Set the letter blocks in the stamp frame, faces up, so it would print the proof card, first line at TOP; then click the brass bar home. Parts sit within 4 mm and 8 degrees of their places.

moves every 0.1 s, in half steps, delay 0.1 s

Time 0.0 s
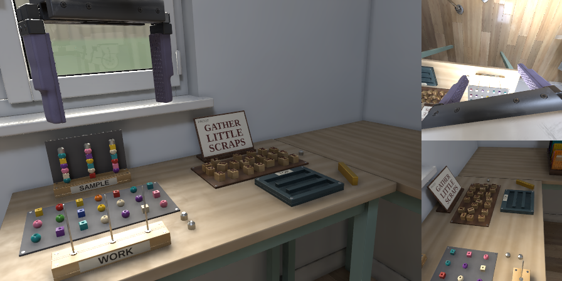C516 R476514327500600501431501428110e499473240

hold
B504499500
B514497500
B528495500
B541492500
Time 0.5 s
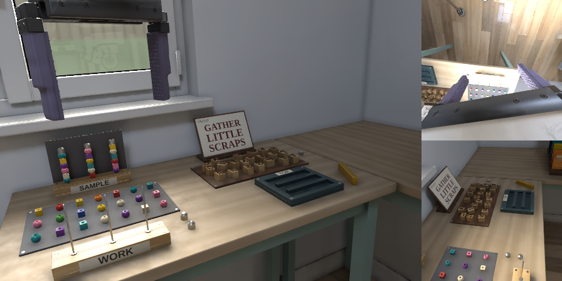C516 R473514331500600501431501428110e495473244

B552490500
B559488501
B563487501
B562487501
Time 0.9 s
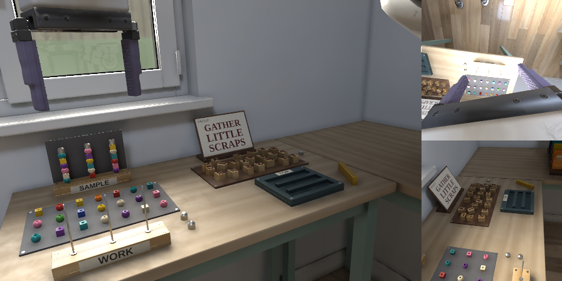C516 R459514350500600501431501428110e482473264

B559488500
B552490500
B542492500
B529495500
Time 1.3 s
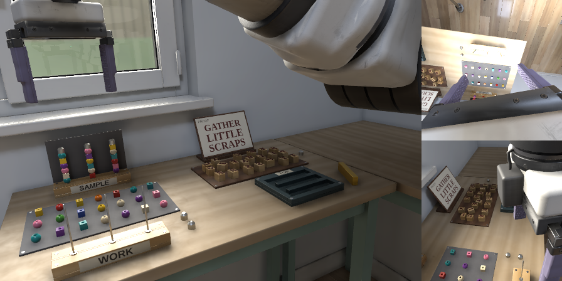C516 R446514369500600500431500428110e468473282

B515497500
hold
hold
hold
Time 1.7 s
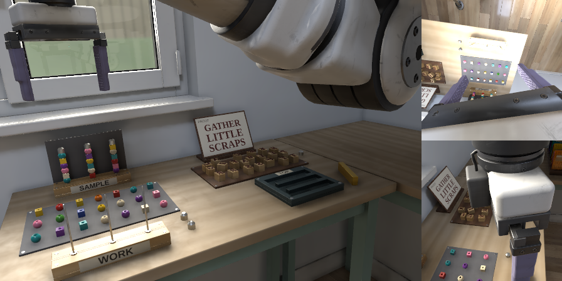C516 R444514372500600501431501428110e466473285

hold
hold
hold
R502502502
R510510517500502500500
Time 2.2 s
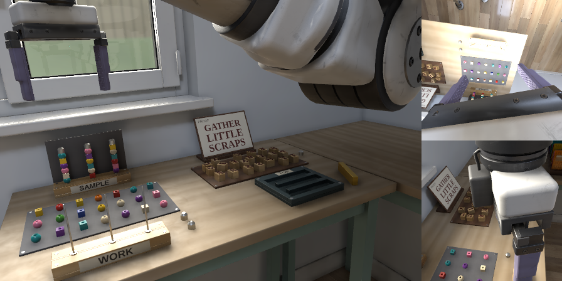C516 R444514372500600501431501428110e466473285

R522522537500506500494
R537534561500510500500
R549546578500512500483
R556550587500514500500
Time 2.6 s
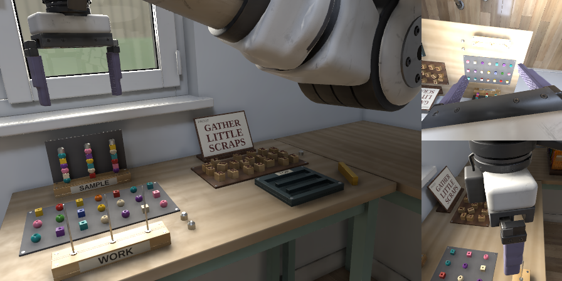C516 R449519381500600501428501431110e461475294

R556552587500514500471
R554550587500514500500
R554550587500514500488e475506590
R554550587502514500500
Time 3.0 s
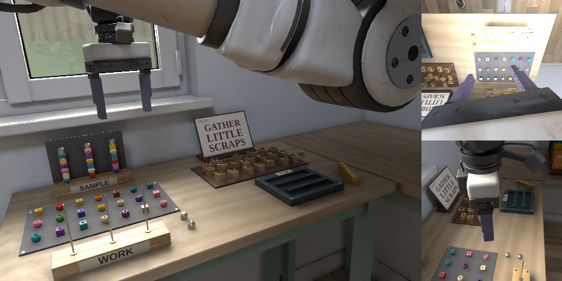C516 R461530400500600500421500439074e455477312

R554550587502512500489
R554550587500512500500
R556552587500514500488
R556552587500514500500
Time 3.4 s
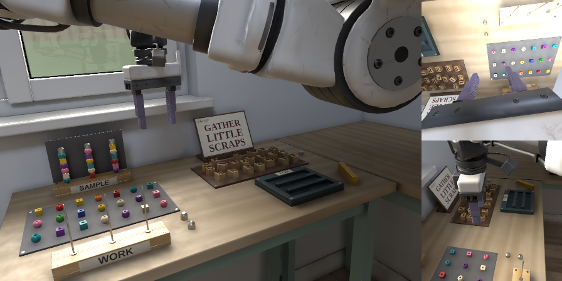C516 R473541418500600499416500446052e452480332

R556550587502514500489
R554552587502514500500
R552554585502514500496
R553558583500512500500
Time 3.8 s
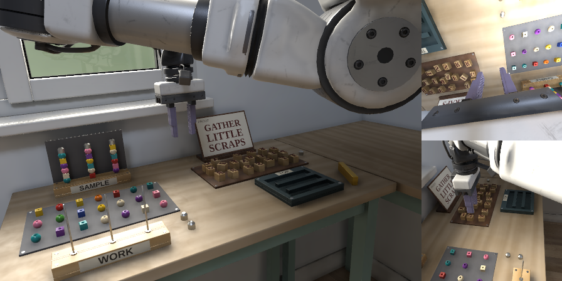C516 R484552436500600500410500455032e454487354

R549564578500510500500
R544572570
R536576557502504500500
R520566535
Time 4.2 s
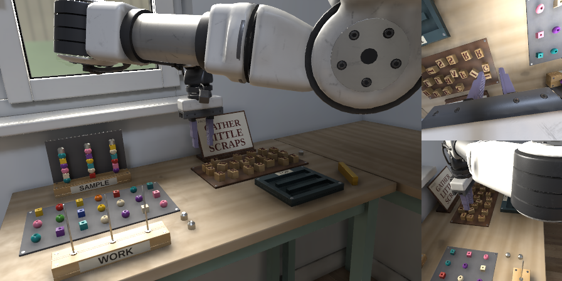C516 R494566452500600499408500461032e459495371

R509552513
R502528502
hold
hold
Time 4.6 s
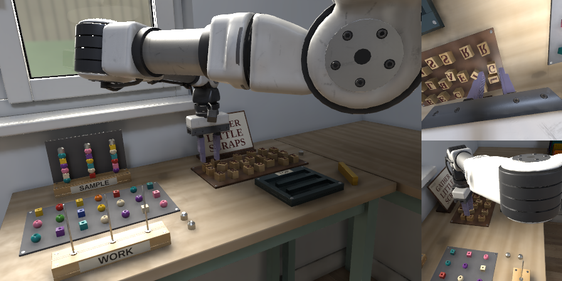C516 R496575455500600500408500462032e460499373

hold
hold
R498512498
R498522496
R498528496
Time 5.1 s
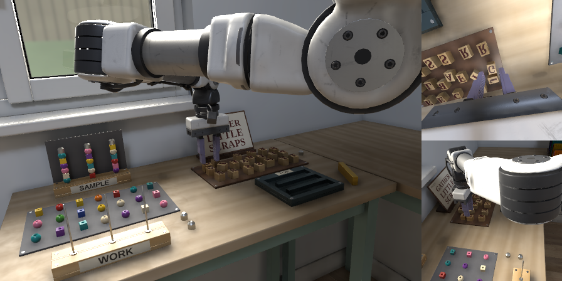C516 R496577454500600500408500462032e460500373

R500524498
R500522500500498500500
R500518500
R500512500
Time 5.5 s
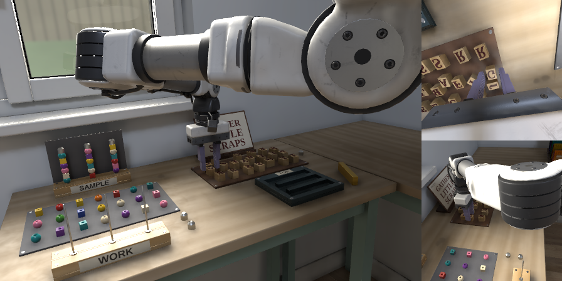C516 R496582454500600500408500461032e460502373

hold
hold
R500500500500500500477
hold
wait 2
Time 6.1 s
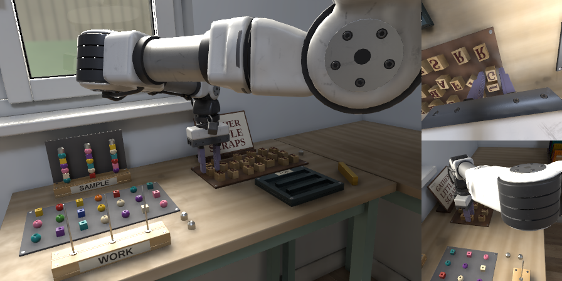C516 R496582454500600500408500461026e460503373

hold
hold
R500496500
R500476500
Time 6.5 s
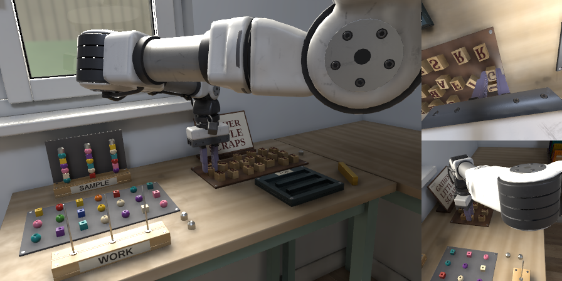C516 R496582454500600500408500461019e460503373

R504456498
R531456494
R562470489
R584482486500498500500
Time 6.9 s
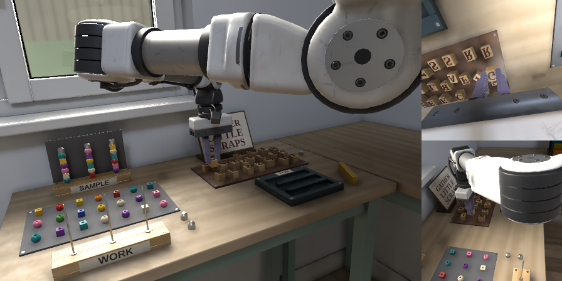C516 R502574453500600500408500461019e461498374

R590486484
R597490483
R597494483500498498500
R597498481500496500500
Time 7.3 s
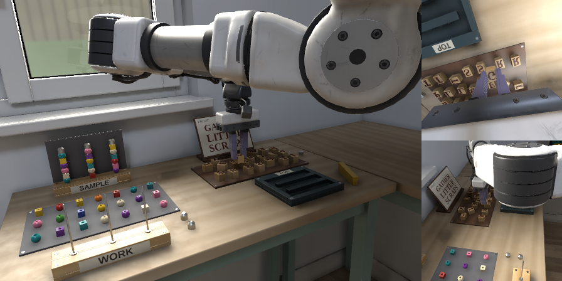C516 R522572449500600500409500459019e465496381

R597500481
R597502483500498500500
R597502483500498498500
R597506483500498498500
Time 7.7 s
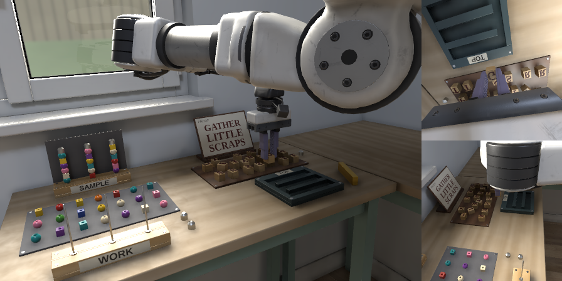C516 R542573445500600500410500457019e473496390

R593508483500498500500
R576510487500498500500
R555510490
R529514495
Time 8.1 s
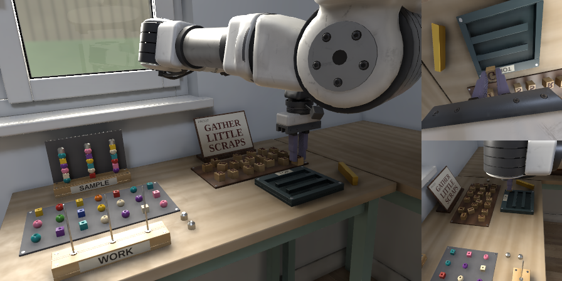C516 R558574443500600500410500456019e481498398

R510516497
R500510500
hold
hold
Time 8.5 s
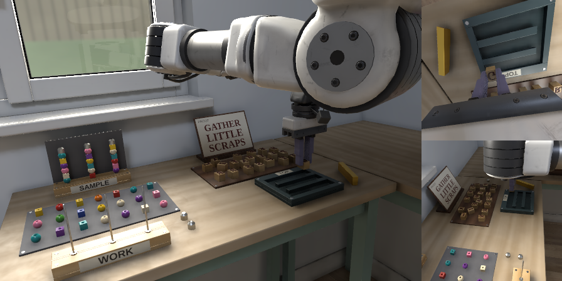C516 R560577442500600500410500456019e482499399

hold
R500504500
R500508500500498500500
R502512498
R502512498500496500500
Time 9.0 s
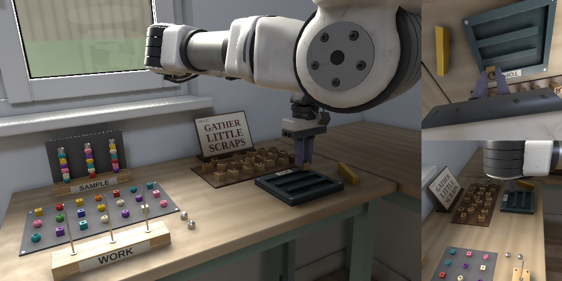C516 R560578442500600500411500455019e482499399

R502512498
R502510500
R504510502
R504510502
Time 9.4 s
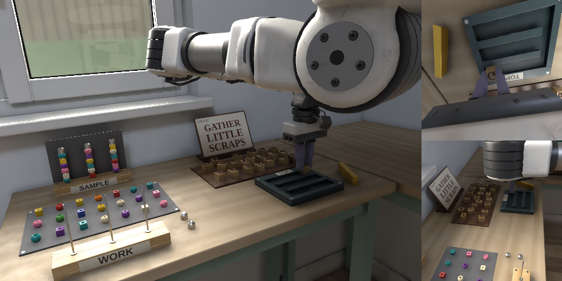C516 R560580442500600500411500454019e483501400

R504512502
R504508502
R504504502
hold
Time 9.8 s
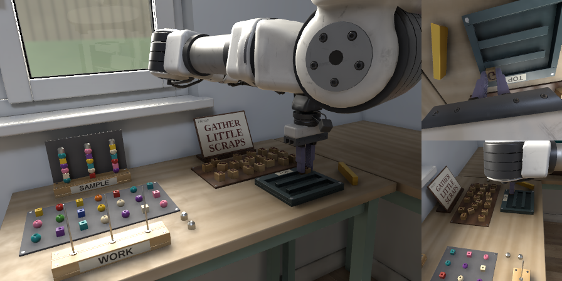C516 R561582443500600500411500454019e484502401

R502502500
hold
hold
R500500500500500500510
R500500500500500500505
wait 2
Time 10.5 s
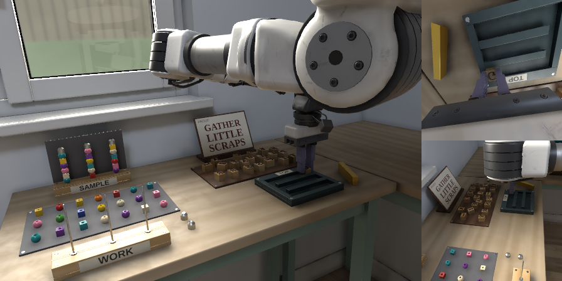C516 R561582443500600500411500454024e484502401

R500494500
R500476500
R491464505500494500500
R468468516500478500500
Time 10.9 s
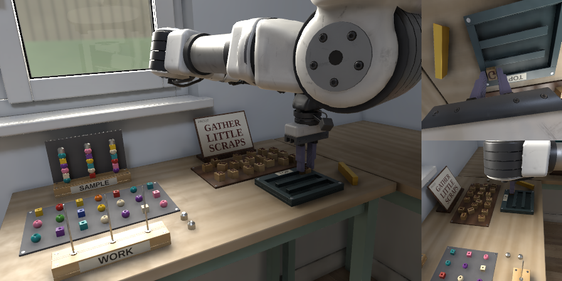C516 R561579443500600500411500454024e483499400

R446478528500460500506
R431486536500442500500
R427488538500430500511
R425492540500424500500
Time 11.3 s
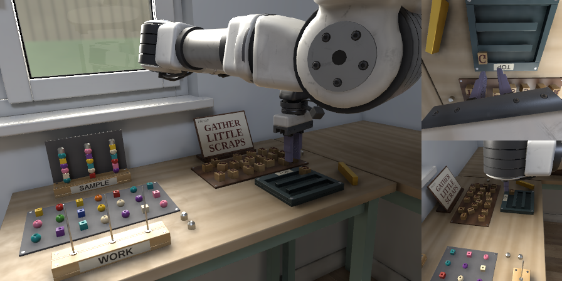C516 R550574449500600500431500428024e478497395

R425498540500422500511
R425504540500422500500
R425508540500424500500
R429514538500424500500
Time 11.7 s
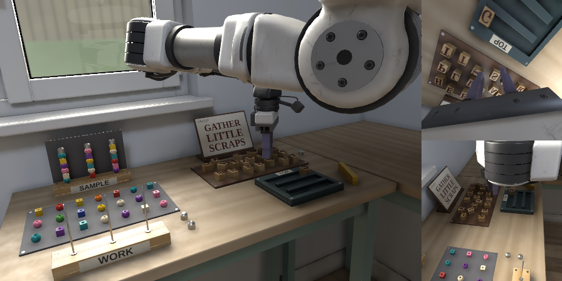C516 R534574457500600500480500402036e474497391

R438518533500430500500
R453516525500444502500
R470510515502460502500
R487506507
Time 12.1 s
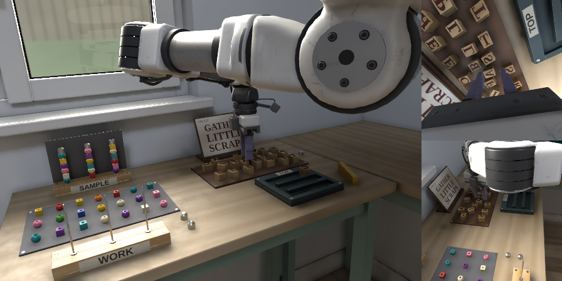C516 R522577463500600499526499403036e472499390

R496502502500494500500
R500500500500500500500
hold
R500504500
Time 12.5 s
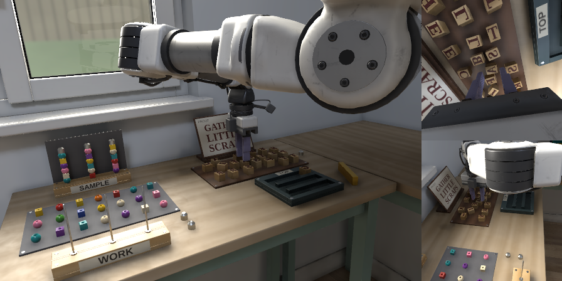C516 R521578464500600500531500405036e472499390

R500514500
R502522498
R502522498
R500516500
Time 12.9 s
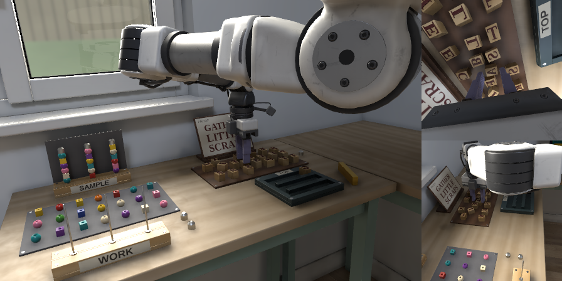C516 R521581464500600500531500405036e472501390

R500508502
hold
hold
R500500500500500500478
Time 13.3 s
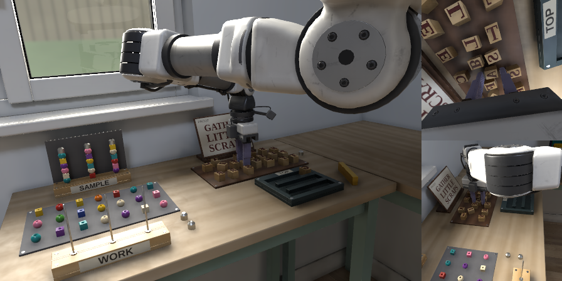C516 R521582464500600500531500405036e473502390

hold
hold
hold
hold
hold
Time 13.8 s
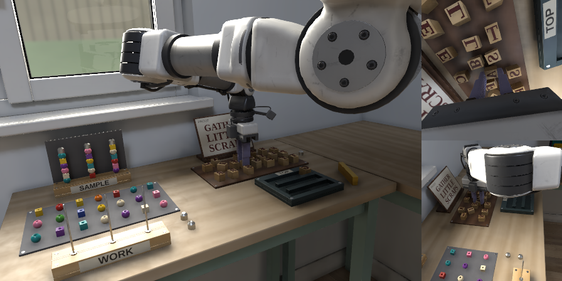C516 R521582464500600500531500405025e473502390

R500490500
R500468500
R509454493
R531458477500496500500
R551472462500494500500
